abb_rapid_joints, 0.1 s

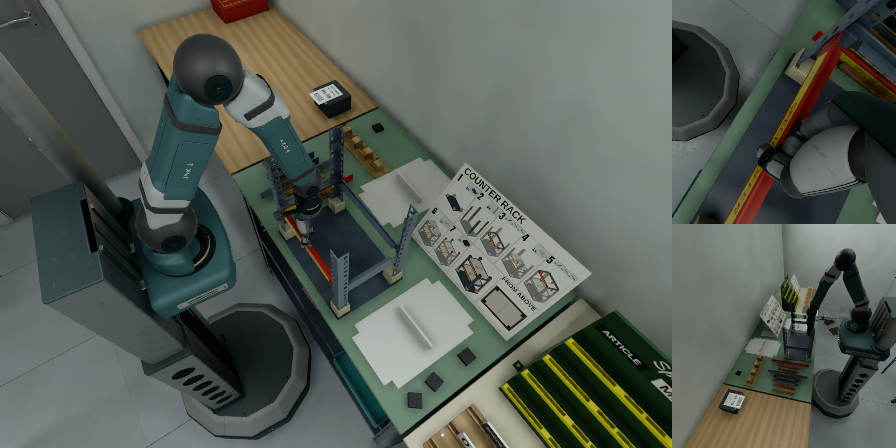R joints 1 24 140 16 -85, 350 -36 991, -5 -60 -80, 8 79 -60, 0, tips 36 54 116, 21 48 120, 5 40 64. Torso joints 777. Base. Camera 164 -531 1908, 25 48 -84, 88 -47 0
MoveAbsJ [0.8,23.8,139.9,15.9,-85.4], vmax, fine, tool0;
g_MoveTo 0.0;
Set_thumb [35.9,53.5,115.9];
Set_index [21.1,47.7,120.4];
Set_middle [5.5,40.4,64.0];
Set_torso [776.8];
Set_base [0.0,0.0,0.0];

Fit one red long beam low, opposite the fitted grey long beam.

MoveAbsJ [0.8,24.6,139.5,16.0,-84.9], vmax, fine, tool0;
Set_thumb [26.6,54.8,116.5];
Set_index [22.3,50.5,122.0];
Set_middle [5.5,40.6,64.2];
Set_base [-0.1,0.0,0.0];
